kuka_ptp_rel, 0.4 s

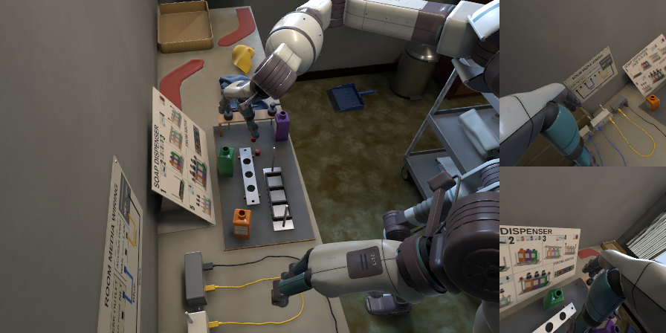R joints 102 39 -81 109 50 -110 110, 729 -158 289, -1 0 -100, 66 -75 -1, 119, tips 21 -14 152, 34 130 154, 9 130 155. L joints 71 74 -14 124 77 -98 37, 566 414 513, 0 0 -100, -100 0 0, 119, tips 21 13 152, 30 -130 154, 6 -130 154. Torso joints 489. Base. Camera 686 579 1054, 1 -59 -81, -100 -2 0

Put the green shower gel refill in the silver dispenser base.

R: PTP_REL {A1 2.87, A2 -1.43, A3 -5.08, A4 -2.82, A5 3.09, A6 0.26, A7 6.88}
R: SET_thumb({thumb_x 0.1, thumb_y 0.8, thumb_z 0.9})
R: SET_index({index_x 0.0, index_y -2.1, index_z 0.8})
R: SET_middle({middle_x 0.6, middle_y -2.0, middle_z 0.0})
L: PTP_REL {A1 -0.11, A2 0.00, A3 -0.03, A4 -0.06, A5 -0.05, A6 0.08, A7 -0.05}
